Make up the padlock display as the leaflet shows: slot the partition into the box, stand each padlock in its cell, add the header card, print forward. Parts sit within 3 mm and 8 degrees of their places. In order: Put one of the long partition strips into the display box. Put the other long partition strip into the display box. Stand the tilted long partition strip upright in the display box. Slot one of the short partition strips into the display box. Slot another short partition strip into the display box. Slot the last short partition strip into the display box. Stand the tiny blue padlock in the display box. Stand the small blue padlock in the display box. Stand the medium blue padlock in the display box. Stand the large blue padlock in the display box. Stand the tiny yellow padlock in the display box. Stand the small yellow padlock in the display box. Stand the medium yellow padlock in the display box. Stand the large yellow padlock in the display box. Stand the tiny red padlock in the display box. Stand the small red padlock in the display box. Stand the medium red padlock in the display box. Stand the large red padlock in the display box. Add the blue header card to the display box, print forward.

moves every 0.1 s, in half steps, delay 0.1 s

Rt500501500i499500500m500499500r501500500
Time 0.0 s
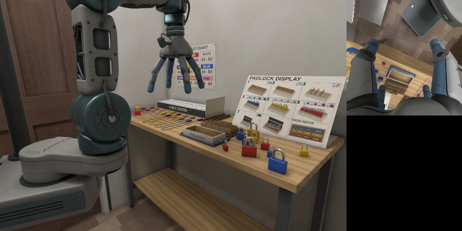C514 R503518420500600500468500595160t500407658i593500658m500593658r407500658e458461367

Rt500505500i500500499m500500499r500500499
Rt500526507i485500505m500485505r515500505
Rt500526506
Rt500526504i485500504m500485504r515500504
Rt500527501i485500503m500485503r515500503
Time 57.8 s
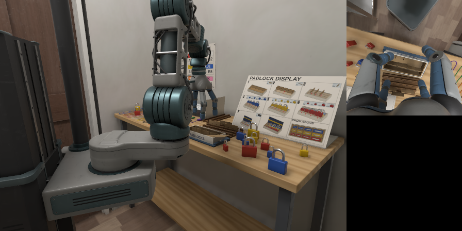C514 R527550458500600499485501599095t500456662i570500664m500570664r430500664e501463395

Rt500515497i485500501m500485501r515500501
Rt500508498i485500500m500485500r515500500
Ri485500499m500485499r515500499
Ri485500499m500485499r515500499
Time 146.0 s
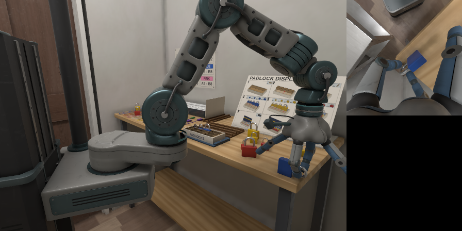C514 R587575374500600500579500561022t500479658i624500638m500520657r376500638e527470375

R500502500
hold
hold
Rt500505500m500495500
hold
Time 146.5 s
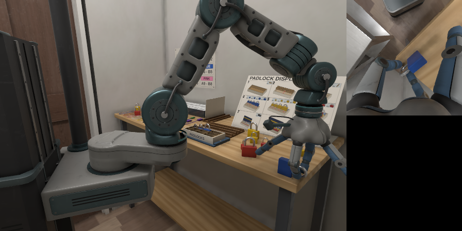C514 R587576374500600500579500561022t500480658i624500638m500520657r376500638e527471375

Rt500505500m500495500
Rt500506500m500495500
Rt500505500m500495500
Rt500506500m500495500
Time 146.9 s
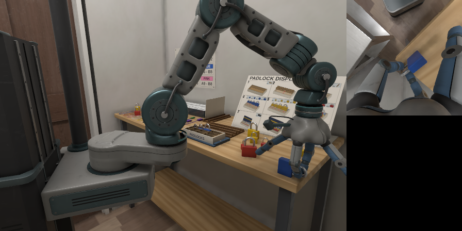C514 R587576374500600500579500561008t500487658i624500638m500514658r376500638e527471375

Rt500506500m500495500
Rt500505500m500495500
Rt500501499m500498499
Rt500505497i499500501m500493496r501500501
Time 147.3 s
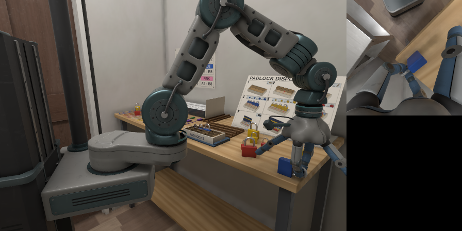C514 R587576374500600500579500561000t500492658i624500638m500509658r376500638e527471375

Ri494500505m500493496r505500504
Rm500494498r506500505
Rt500504499i493500505r505500505
R500498502i495500504r507500505
R498494502i496500503
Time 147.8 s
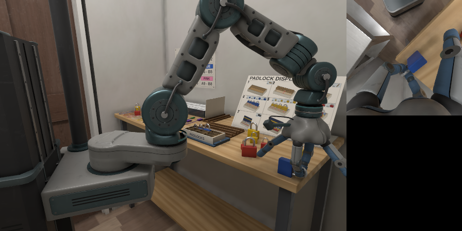C514 R587576374500600500579500561000t500493658i617500644m500509658r382500643e527471375

R496488504i497500502m500494497r503500502
R494486506i497500503m500495497r503500502
R495486508t500506497i498500502m500492496r501500501
R495484508t500510494i496500503m500485491r503500502
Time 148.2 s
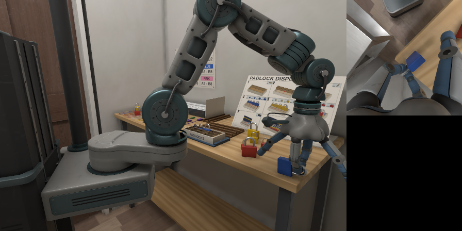C514 R586573375500600500579500561000t500494658i614500647m500508658r387500647e525470375

R493484509t500512492m500481488r507500505
R493484511i494500504m500483489r507500505
R491484513t500510494i493500504r507500504
R489484515i493500504r505500503
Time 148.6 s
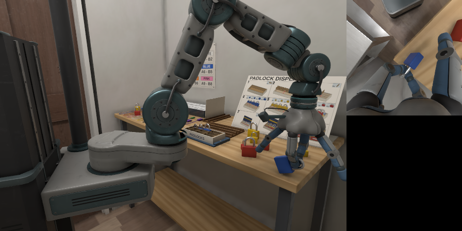C514 R585570377500600500579500561000t500497656i608500650m500506657r393500651e523468376

R487486515i495500503
R487488517i494500503r505500502
R487490517r503500502
R485492517r503500501
